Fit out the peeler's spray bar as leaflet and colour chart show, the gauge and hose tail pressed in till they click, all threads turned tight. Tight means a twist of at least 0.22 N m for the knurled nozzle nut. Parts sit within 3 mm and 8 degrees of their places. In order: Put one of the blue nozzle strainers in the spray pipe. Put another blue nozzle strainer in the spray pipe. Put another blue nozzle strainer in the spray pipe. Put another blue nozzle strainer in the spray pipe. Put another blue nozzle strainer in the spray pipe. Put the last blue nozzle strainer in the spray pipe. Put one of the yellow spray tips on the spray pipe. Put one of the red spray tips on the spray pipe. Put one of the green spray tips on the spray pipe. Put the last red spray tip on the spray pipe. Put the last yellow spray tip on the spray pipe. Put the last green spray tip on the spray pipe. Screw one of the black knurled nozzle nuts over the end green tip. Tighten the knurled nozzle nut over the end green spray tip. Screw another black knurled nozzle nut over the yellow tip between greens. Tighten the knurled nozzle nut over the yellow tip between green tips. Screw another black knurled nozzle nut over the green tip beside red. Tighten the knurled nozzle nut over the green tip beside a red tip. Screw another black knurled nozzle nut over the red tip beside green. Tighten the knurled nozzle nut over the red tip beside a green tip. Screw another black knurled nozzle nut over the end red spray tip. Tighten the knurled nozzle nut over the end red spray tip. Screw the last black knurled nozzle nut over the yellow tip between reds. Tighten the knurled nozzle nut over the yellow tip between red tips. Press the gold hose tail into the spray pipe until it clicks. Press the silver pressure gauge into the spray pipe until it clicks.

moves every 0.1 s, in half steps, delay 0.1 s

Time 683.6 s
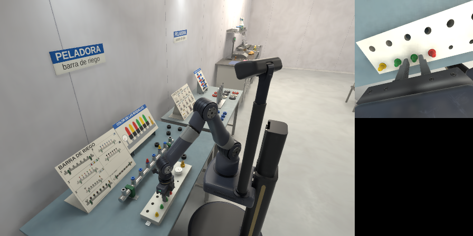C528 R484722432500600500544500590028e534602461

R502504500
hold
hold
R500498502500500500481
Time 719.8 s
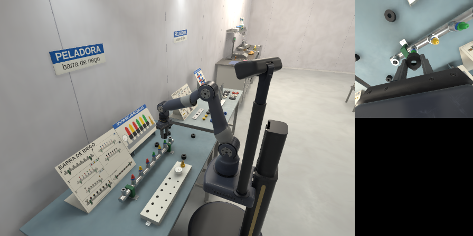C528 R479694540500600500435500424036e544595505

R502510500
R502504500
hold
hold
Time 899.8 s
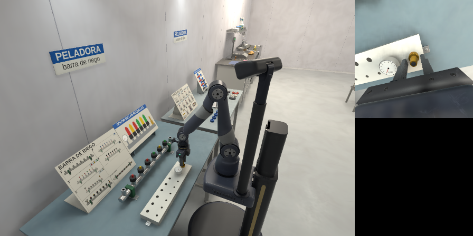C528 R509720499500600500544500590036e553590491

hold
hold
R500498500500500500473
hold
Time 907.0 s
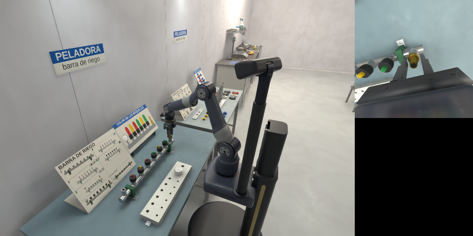C528 R488703559500600500544500590036e543598515

R502448492
R505454481
R509478455
R516502430
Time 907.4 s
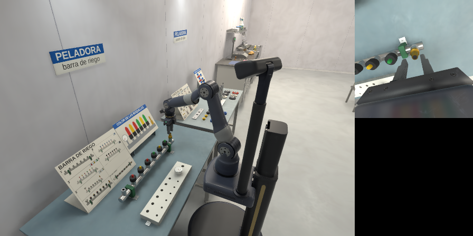C528 R488694557500600500544500590036e546595511

R519516408
R520520396
R521522390
R521520390
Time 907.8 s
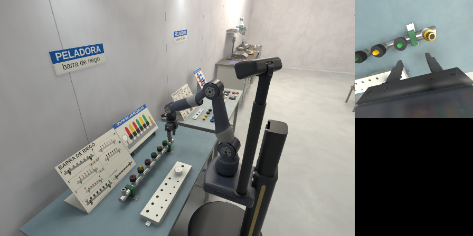C528 R492697536500600500544500590066e553591500

R521520392
R521522390
R521522392
R521520392
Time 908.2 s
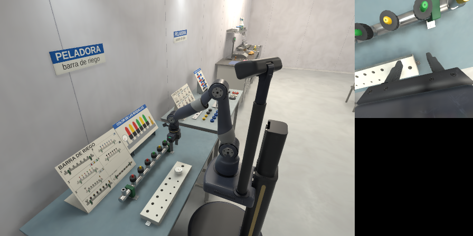C528 R496702515500600501544499590066e557589494

R521520392
R520522394
R517524416
R512526437
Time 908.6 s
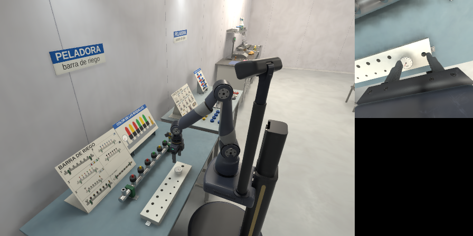C528 R500706492500600501544499590066e559588488

R507526465
R503524486
R500518498
R500512500
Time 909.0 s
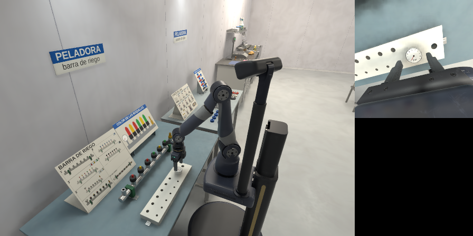C528 R502712483500600501544499590066e555589485

hold
hold
R500500502
hold
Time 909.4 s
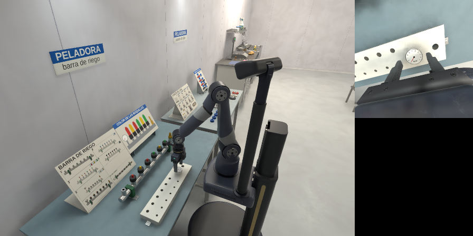C528 R502714483500600500544499590066e554589485

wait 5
R501500502
hold
hold
hold
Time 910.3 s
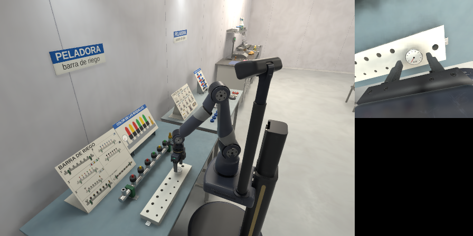C528 R502714483500600500544500590066e554589485

R502514500
R502528500
R501530502
R501526502
R501520502
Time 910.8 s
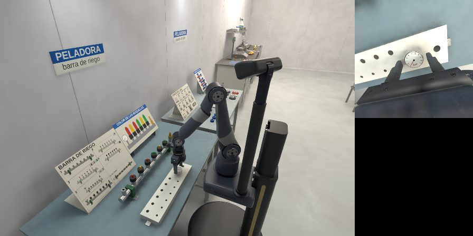C528 R502718483500600500544500590066e550590485

R502512500
hold
hold
R500498502500500500472
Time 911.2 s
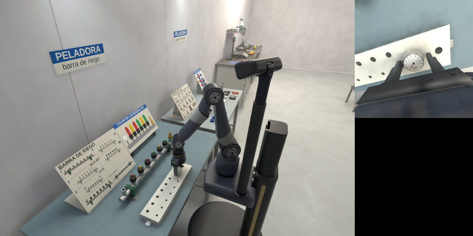C528 R502721483500600500544500590066e547591485

hold
R502500500
hold
hold
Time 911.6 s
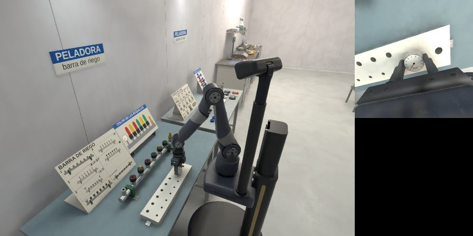C528 R502721483500600500544499590049e547591485

hold
R502496500
R502476500
R500450500
R495422497
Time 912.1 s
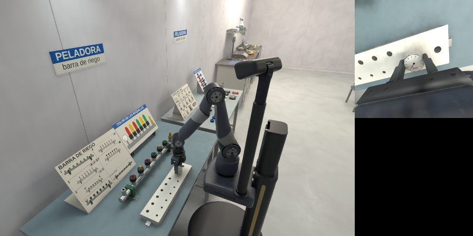C528 R502718483500600500544499590048e549591485

R486404490
R466400479
R448414468
R429436455
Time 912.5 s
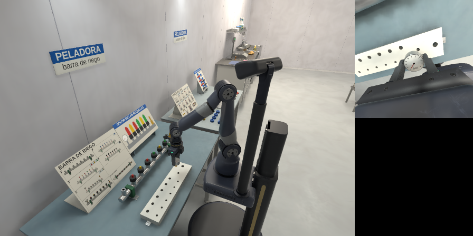C528 R495696479500600501544499590048e562587485

R416458448
R409478442
R405490441498500501500
R407496442
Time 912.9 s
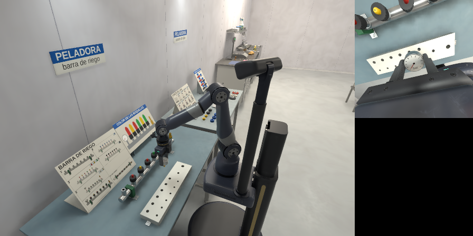C528 R478690469501600501544499590048e552590482

R407496442
R407496442
R405496441
R405494441
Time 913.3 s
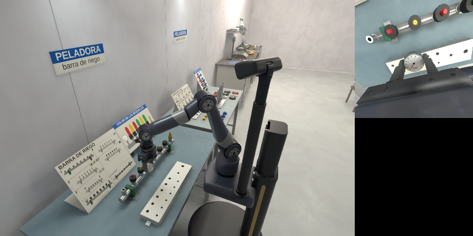C528 R457690456501600500544499590048e535597476

R407494442
R408496440
R413496445
R429502455
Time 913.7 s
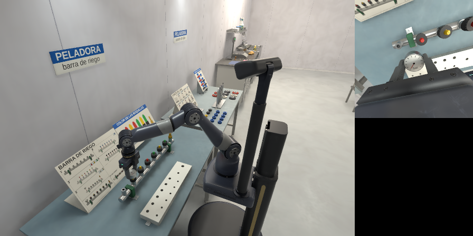C528 R437689443501600500544499590048e518611468

R447508466
R471516483
R489520493
R500514500
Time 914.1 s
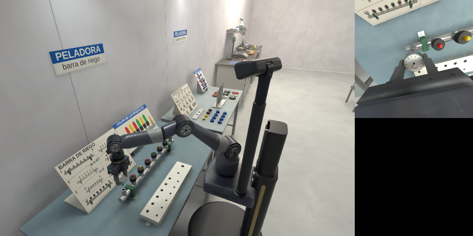C528 R427692437500600500544500590048e507625463

R502508500
hold
R504500501
hold
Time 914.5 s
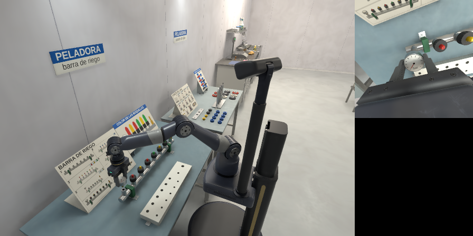C528 R426694437500600500544500590048e507626463

hold
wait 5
R503512503
R501526502
R501530502
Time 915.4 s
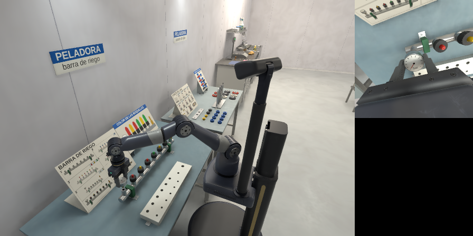C528 R427696437500600500544500590048e507625463

R502526500
R502522500
R502522500
R504518501
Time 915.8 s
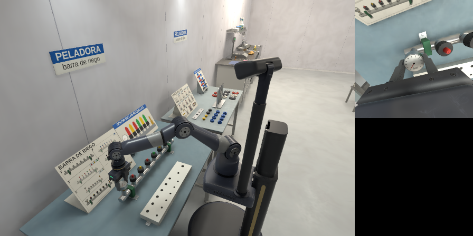C528 R426702437500600500544500590048e506627462

R504516501
R502514500
R502520500
R501524502
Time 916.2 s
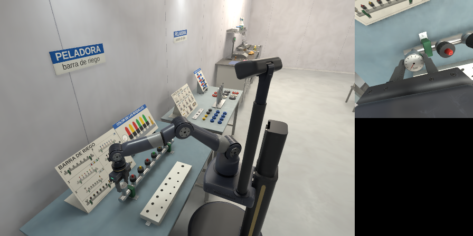C528 R427704437500600500544500590048e505627462

R502528500
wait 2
R504520501
R504512501
R504504501
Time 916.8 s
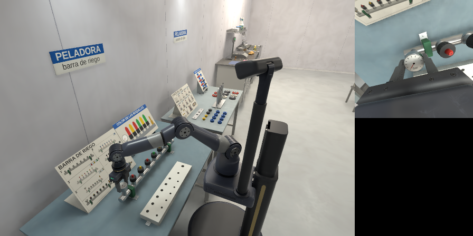C528 R426704437499600500544500590048e505628462

R504496501
R504494501
R504490501
hold
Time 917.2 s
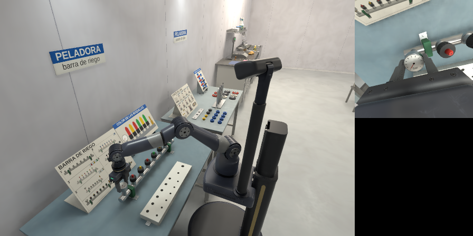C528 R426704437500600500544500590048e506627462

hold
R504494501
R504496501500498500517
hold
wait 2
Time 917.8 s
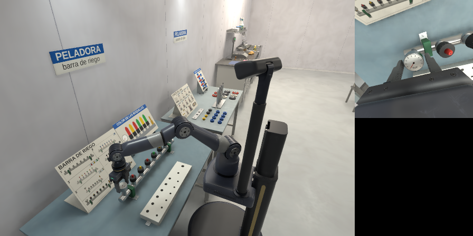C528 R427704437500600500544500590063e506627462

R501502502
hold
hold
hold
R502480500
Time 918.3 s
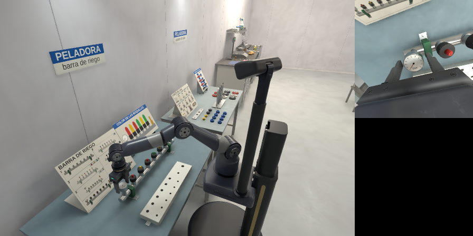C528 R427704437500600500544500590065e505627462

R504458501
R506430501
R508414502
R514406503
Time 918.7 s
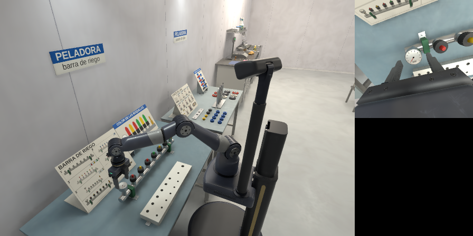C528 R427694437500600500544500590065e507625463

R521410507
R521426507
R517446506
R511466505
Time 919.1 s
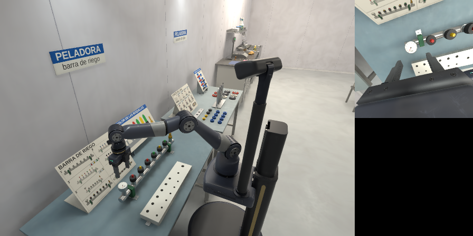C528 R430677438500600500544500590065e511620464

R508480502
R506490501
R504492501
hold
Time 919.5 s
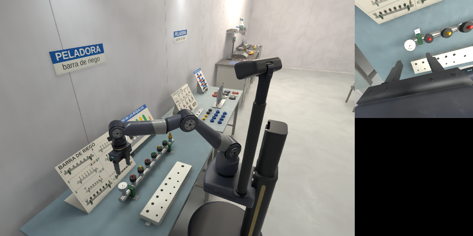C528 R431673438500600500544500590065e512618464

hold
hold
hold
hold
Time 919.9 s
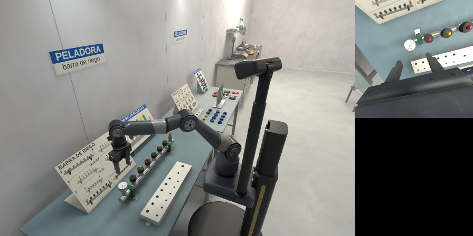C528 R431672438500600500544500590065e512618464

hold
hold
hold
hold
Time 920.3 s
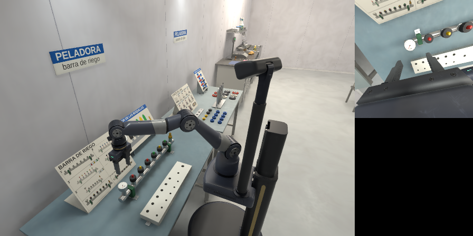C528 R431672438500600500544500590065e512618464

done
